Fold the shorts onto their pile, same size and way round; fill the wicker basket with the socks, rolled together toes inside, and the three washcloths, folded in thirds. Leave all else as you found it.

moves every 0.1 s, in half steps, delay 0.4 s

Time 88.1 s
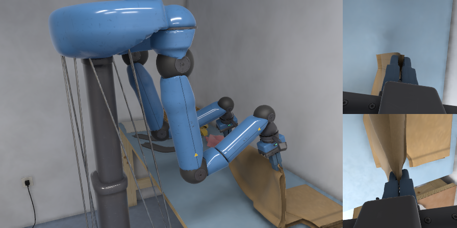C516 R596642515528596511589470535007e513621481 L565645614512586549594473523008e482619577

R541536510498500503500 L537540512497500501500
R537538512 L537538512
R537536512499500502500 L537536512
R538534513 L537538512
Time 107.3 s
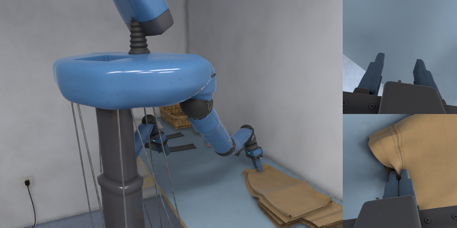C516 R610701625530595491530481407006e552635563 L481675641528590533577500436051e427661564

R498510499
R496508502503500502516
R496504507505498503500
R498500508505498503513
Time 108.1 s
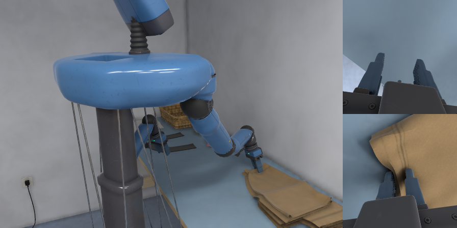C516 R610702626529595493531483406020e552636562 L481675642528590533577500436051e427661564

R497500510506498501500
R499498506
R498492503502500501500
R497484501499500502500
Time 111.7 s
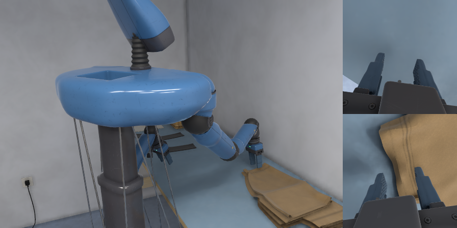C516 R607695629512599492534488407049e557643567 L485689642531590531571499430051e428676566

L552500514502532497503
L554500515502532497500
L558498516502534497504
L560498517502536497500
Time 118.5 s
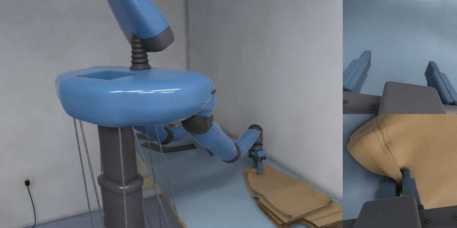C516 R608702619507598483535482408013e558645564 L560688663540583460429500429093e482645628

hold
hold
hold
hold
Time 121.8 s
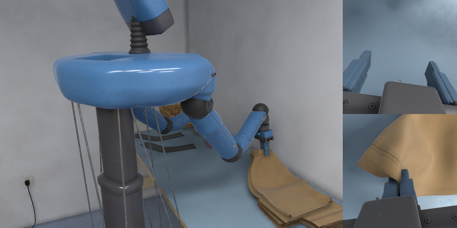C516 R612668607513599492534488407007e557638554 L560671663540583460429500429093e482629628

R500488500
L500498500
hold
hold
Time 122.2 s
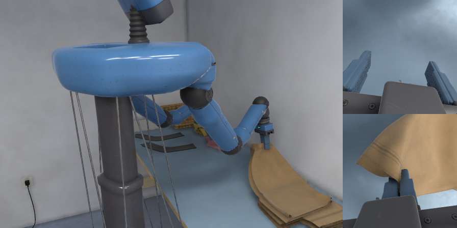C516 R612659607513599492534488407007e557629554 L560662663540583460429500429093e482620628

hold
hold
L498498499
hold
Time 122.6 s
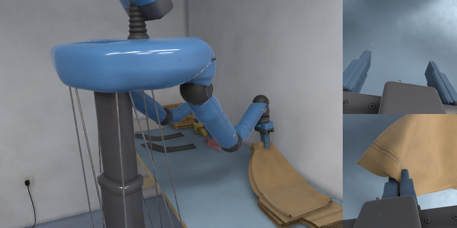C516 R612658607513599492534488407007e557627554 L560661663540583460429500429093e482617628

R501496498501500498500
R505490487505500496500
R509480473509500493500
R511472462512498491500
R515466455514498488500
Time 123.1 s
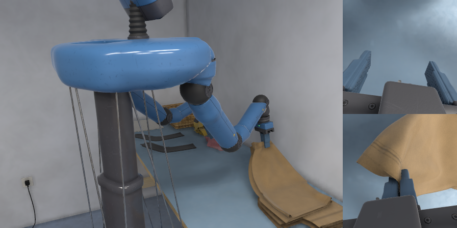C516 R612658607513599492534488407007e557627554 L560661663540583460429500429093e482617628

R518466450516498489500
R519468448516498489500
R519474448517496491500
R520480451515496495500
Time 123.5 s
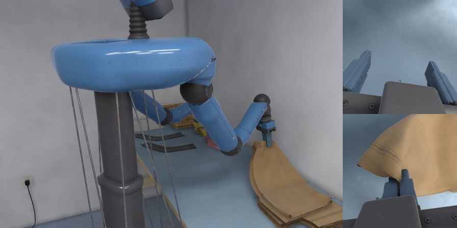C516 R614655602518598498534492406007e555630549 L560661663540583460429500429093e482617628

R520486451513496498500
R518492450513496501500
R519496448515496502500
R519498448514496504500
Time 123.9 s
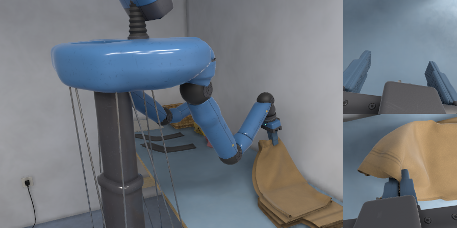C516 R618648591525596511536501407007e554636540 L560661663540583460429500429093e482617628

R520496447514496504500
R520496447516494505500
R520496447516494505500
R519496448514494504500
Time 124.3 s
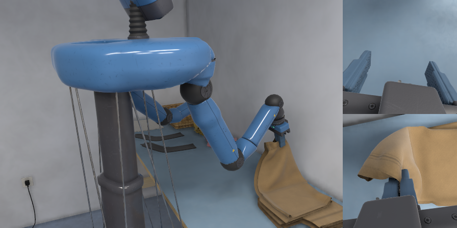C516 R622646580525594522539511408007e554638531 L560661663540583460429500429093e482617628

R521496449514496504500
R520498451514496504500
R518502450513496505500
R518506450512496507500
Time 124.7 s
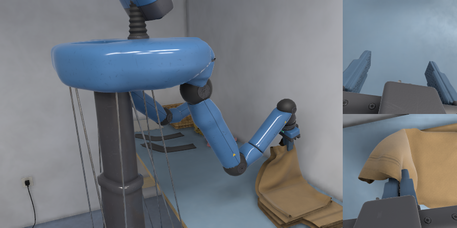C516 R627646568520592534542523412007e556640523 L560661663540583460429500429093e482617628

R519514453512496507500
R519522453511494509500
R517530452510496511500
R517534452509496512500
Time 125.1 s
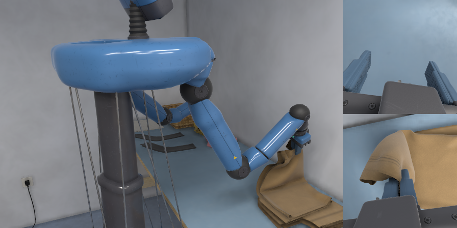C516 R631646557516588544544533416007e558640517 L560661663540583460429500429093e482617628

R518536455509496512500
R518536457509498512500
R517536459507498511500
R513534462506498510500
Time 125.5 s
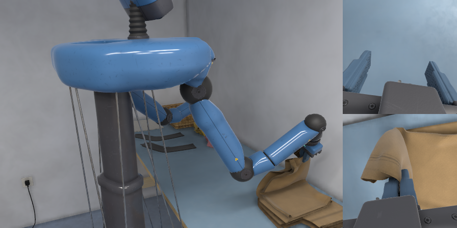C516 R635651547508585552544544421007e560639511 L560661663540583460429500429093e482617628

R514532464506498510500
R513534466506498510500
R513534466504500509500
R512536468504500509500
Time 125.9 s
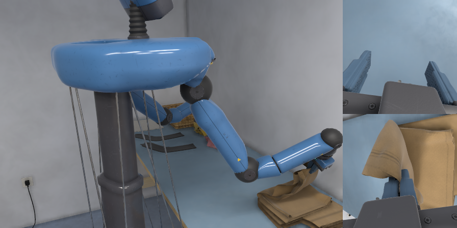C516 R639659537499582558541553426007e564637506 L560661663540583460429500429093e482617628

R511534469504498509500
R509532473502500508500
R510526478500500507500
R507520483501500505500
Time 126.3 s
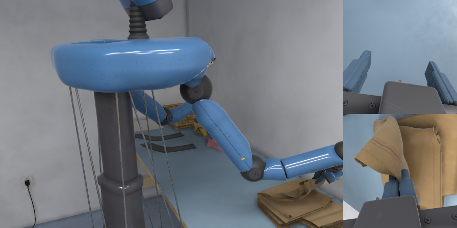C516 R642667530492579561538559429007e569634502 L560661663540583460429500429093e482617628

R503508490
hold
hold
hold
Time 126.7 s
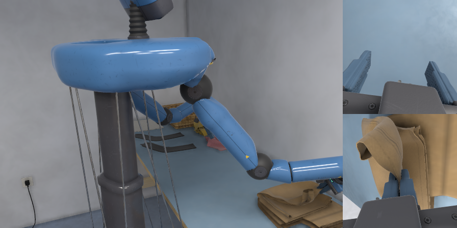C516 R644674524486577563534563430007e573630499 L560661663540583460429500429093e482617628

hold
hold
hold
R502500492503500502500
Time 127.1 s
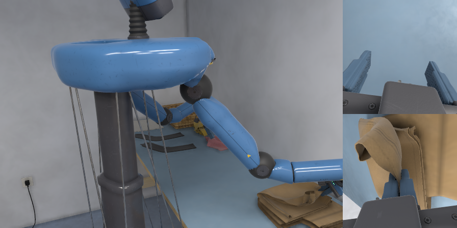C516 R645675523485576563533564430007e574629499 L560661663540583460429500429093e482617628

R505502484505500503500
R508504479505498503500
R509504477507498504500
R510504476507500504500
R509504477506500506500
R507502481505500503500
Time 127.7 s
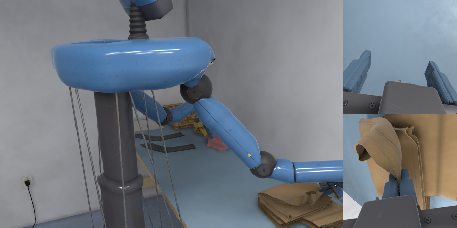C516 R645676521484575564533565432007e576628497 L560661663540583460429500429093e482617628

R504502486503500502500
R500500493
hold
R500500500
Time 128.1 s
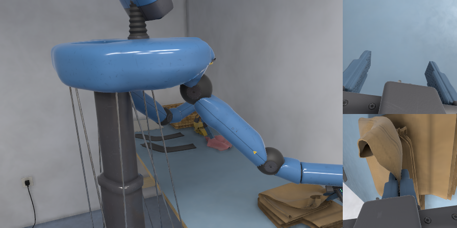C516 R647677517481571568531570436007e581623494 L560661663540583460429500429093e482617628

R500500500
hold
hold
hold
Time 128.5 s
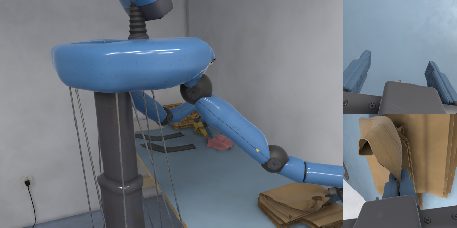C516 R648677515480570569530571437007e583621492 L560661663540583460429500429093e482617628

R498504499 L500504500
R500516500e501516498 L500518500e500516500
R500532500e501534498 L500532500e500534500
R500542500e500542500 L498542499e500544500
R500540500e501540498 L500540500e500542500
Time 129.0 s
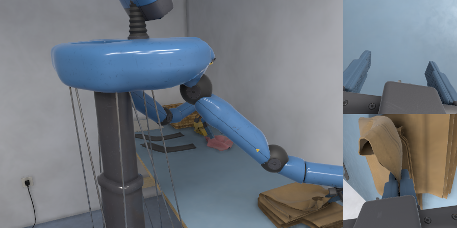C516 R648677515480570569530571437007e583620492 L560661663540583460429500429093e482617628

R500530500e500536500 L500532500e500536500
R500514500e500520500 L500514500e500520500
hold
hold
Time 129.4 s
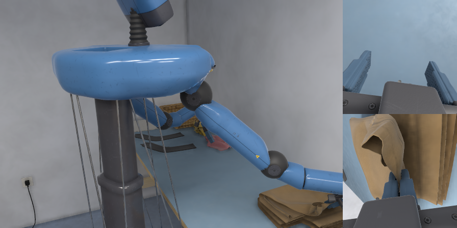C516 R648685515480570569530571437007e583626492 L560669663540583460429500430093e482623628

hold
hold
R500500500500500500510
R499500497501500498525
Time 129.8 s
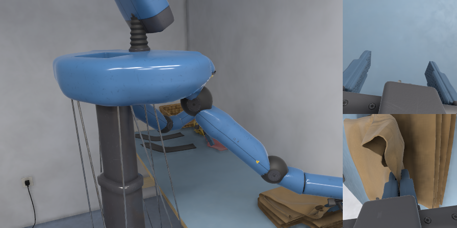C516 R648688515480570569530571437007e583631492 L560672663540583460429500429093e482628628

R499500497499500497500
R500500496499500497526
R502498492498500496500
R505494487499500495508
R506490482497500494500
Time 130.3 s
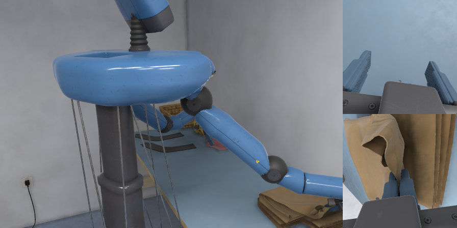C516 R648688514481570569531571437007e583631492 L560672663540583460429500429093e482628628

R506486478497502494500
R507484476497502494500
R508482475495500492500
R506480478493500491503
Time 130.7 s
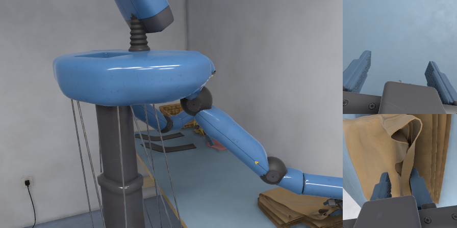C516 R648688513483571568533569436034e582632492 L560672663540583460429500429093e482628628

R505480480494502490505
R501482482493502489500
R496482484491502488507
R490480482489504487500
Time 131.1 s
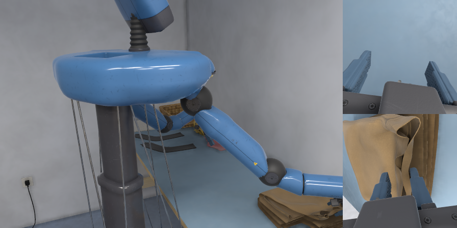C516 R650684508487574566536565433034e581632490 L560672663540583460429500429093e482628628

R486478480488504486507
R483478481485504486500
R479480481485506486507
R476486481485506486500
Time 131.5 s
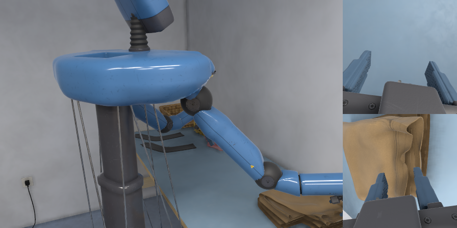C516 R650680504495579561540558429046e577636490 L560672663540583460429500429093e482628628

R474492485484506488507
R466496491485504491500
R457498498485502491508
R446500510483502490500
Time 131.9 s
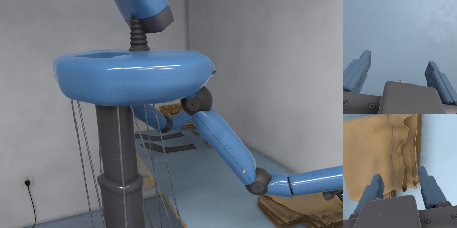C516 R647676499506585552543545422060e569643492 L560672663540583460429500429093e482628628

R436500522482502492509
R431500531482500492500
R430500533483498490506
R430500533485498491500
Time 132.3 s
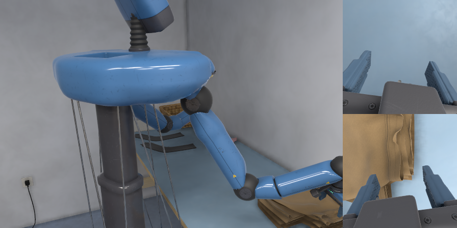C516 R639674497515590541543532416075e559649495 L560672663540583460429500429093e482628628

R435500531485498494504
R450500526489500496500
R463500520493500496500
R478500510497500498500
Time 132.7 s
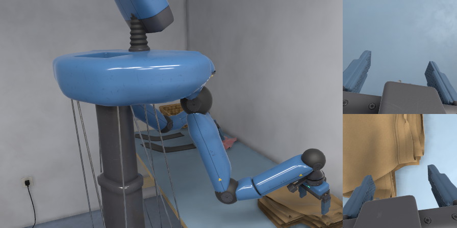C516 R625674503522593528545516412090e543656502 L560672663540583460429500429093e482628628

hold
hold
hold
hold
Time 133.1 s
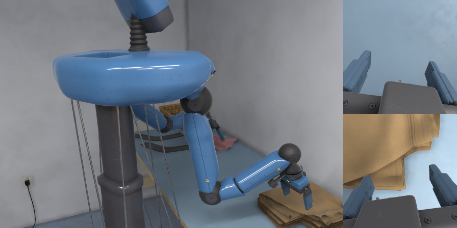C516 R613674509527594520545506411094e529659506 L560672663540583460429500429093e482628628

hold
R500492500e500494500 L498492499e500494500
R500482500e500482500 L500480500e500482500
R500468500e498468499 L500468500e500468500
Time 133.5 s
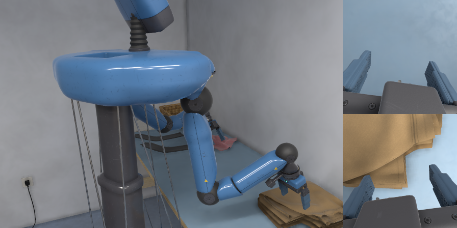C516 R612674509527594519545505411094e528659506 L560672663540583460429500429093e482628628

R500458500e500460500 L498458499e500460500
R500448500e504456500 L498448499e500456500
R498450499e503458499 L500448500e502456501
R498456499e500458500 L500456500e502458501
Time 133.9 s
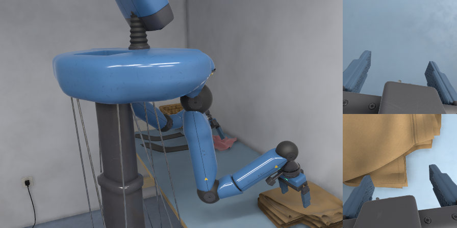C516 R612672509527594519546505411094e528658506 L560669663540583460429500429093e482626628

R500456500e500458500 L500458500e500458500
R500456500e500458500 L500456500e500458500
R500458500e500458500 L500458500e500458500
R500460500e497458501 L500460500e500458500
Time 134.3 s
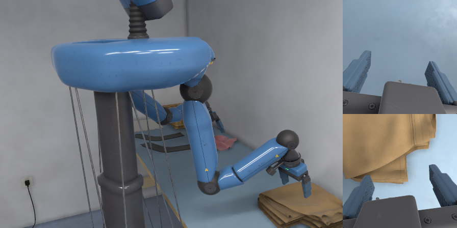C516 R612661509527594519546505411094e529648506 L560658663540583460429500429093e482617628

R500458500e500458500 L500458500e500458500
R500458500e500460500 L500456500e500460500
R500460500e500460500 L498460499e500460500
R500460500e497460501 L498460499e500460500
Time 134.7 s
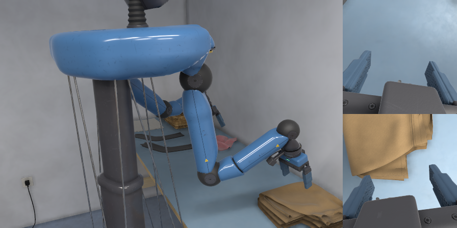C516 R612651509527594519546505411094e529639506 L560649663540583460429500429093e482608628

R498462499e497460501 L500462500e500458500
R498470499e493460500 L500468500e500460500
R500482500e493470500 L500482500e500470500
hold
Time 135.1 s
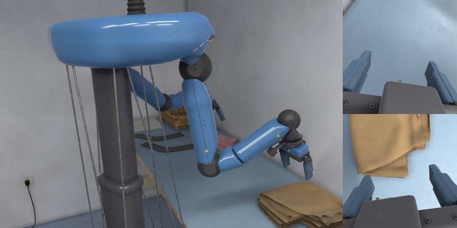C516 R612642509527594519546505411094e529630506 L560640663540583460429500429093e482599628

R500498500
L500498500
hold
hold
